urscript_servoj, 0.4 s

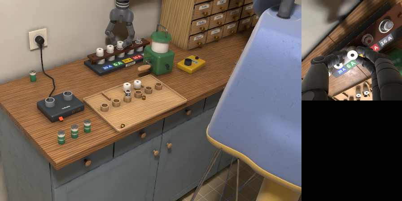R joints 121 27 -129 100 -61 23 -53, 800 -166 953, 0 1 -100, -84 -54 -1, 23, tips 0 -24 176, 15 22 177, -15 22 178. Torso joints 628. Camera -201 1221 1817, 41 -71 -57, -83 -55 9
servoj([2.1184, 0.4715, -2.2594, 1.7540, -1.0649, 0.3936, -0.9189])
rq_move(217)
set_thumb([0.000, -0.024, 0.176])
set_index([0.015, 0.022, 0.177])
set_middle([-0.015, 0.022, 0.178])
set_torso([0.628])

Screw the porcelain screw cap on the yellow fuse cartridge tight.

servoj([2.0533, 0.5106, -2.1520, 1.7378, -1.1685, 0.3543, -0.1293])
rq_move(242)
set_thumb([0.000, -0.009, 0.170])
set_index([0.015, 0.010, 0.173])
set_middle([-0.015, 0.009, 0.174])
